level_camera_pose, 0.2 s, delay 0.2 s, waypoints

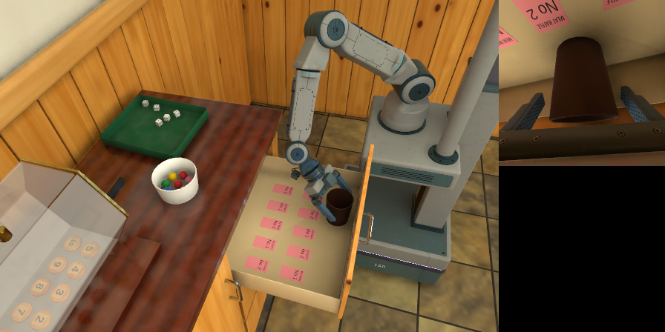R 207 960 712, 59 71 -39, 55 0 83, 110. Camera 1034, -6 73 68, 100 8 0
R552740428559571461555500583110

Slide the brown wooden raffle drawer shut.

R551716428558571461555500583110
